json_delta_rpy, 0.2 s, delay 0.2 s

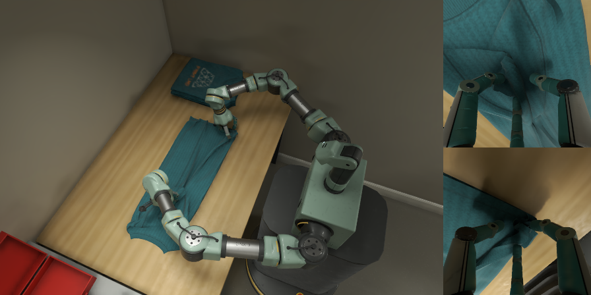R 516 -297 31, -27 0 -96, -96 1 27, 51, tips 0 -34 146, 29 17 146, -29 17 146. L 623 172 34, 0 0 -100, 100 0 0, 49, tips 0 33 146, 28 -16 146, -28 -16 146. Base. Camera 184 553 1297, 22 -50 -84, -93 -37 -3

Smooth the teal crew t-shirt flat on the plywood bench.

{"right": {"position": {"x": 4.6, "y": -0.1, "z": 10.0}, "rotation": {"roll": 0.0, "pitch": -1.6, "yaw": 0.0}}, "left": {"position": {"x": 3.4, "y": 0.1, "z": 11.0}}}
